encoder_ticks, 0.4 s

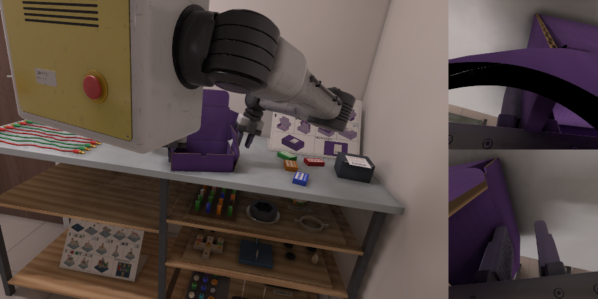R joints 70 27 -84 84 84 -80 24, 551 -87 96, -11 17 -98, 53 -83 -20, 28. L joints 76 36 -111 113 66 -69 116, 409 135 22, 0 0 -100, 54 -84 0, 9. Torso joints 488. Base. Camera -369 -392 415, 87 36 -34, 41 -91 10
2849,2350,1090,3006,2998,1135,2317,28,2908,2454,786,3334,2802,1269,3373,9,488,0,0,2048

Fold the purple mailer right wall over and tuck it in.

2841,2327,1086,3040,2980,1136,2374,63,2899,2453,780,3327,2794,1274,3373,7,487,0,0,2048
